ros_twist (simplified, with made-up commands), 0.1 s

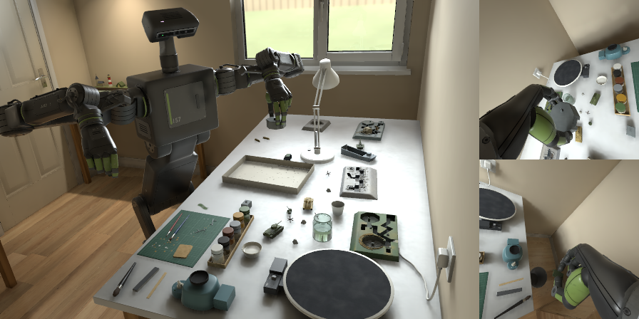R 362 -401 1135, -1 0 -100, 98 -17 -1, 4, tips 16 33 107, 18 58 108, 6 44 65, -10 42 57, -22 41 52. L 340 216 1125, 0 1 -100, -93 38 0, 60, tips 15 -9 124, 24 -83 125, 7 -83 125, -10 -43 56, -22 -42 51. Base. Camera 1294 -696 1567, -72 56 -41, 63 77 -7

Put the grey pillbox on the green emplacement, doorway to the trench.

right_twist: {linear: {x: 0.000, y: 0.000, z: 0.000}, angular: {x: 0.00, y: 0.00, z: 0.00}}
right_gripper: {position: 0.000}
right_thumb: {thumb_x: 0.000, thumb_y: 0.000, thumb_z: 0.000}
right_index: {index_x: 0.000, index_y: 0.000, index_z: 0.000}
right_middle: {middle_x: 0.000, middle_y: 0.000, middle_z: 0.000}
right_ring: {ring_x: 0.000, ring_y: 0.000, ring_z: 0.000}
right_little: {little_x: 0.000, little_y: 0.000, little_z: 0.000}
left_twist: {linear: {x: 0.000, y: 0.000, z: 0.000}, angular: {x: 0.00, y: 0.00, z: 0.00}}
left_gripper: {position: 0.045}
left_thumb: {thumb_x: 0.000, thumb_y: 0.000, thumb_z: 0.000}
left_index: {index_x: 0.000, index_y: 0.000, index_z: 0.000}
left_middle: {middle_x: 0.000, middle_y: 0.000, middle_z: 0.000}
left_ring: {ring_x: 0.000, ring_y: 0.000, ring_z: 0.000}
left_little: {little_x: 0.000, little_y: 0.000, little_z: 0.000}
cmd_vel: {linear: {x: 0.099, y: -0.115}, angular: {z: -0.04}}
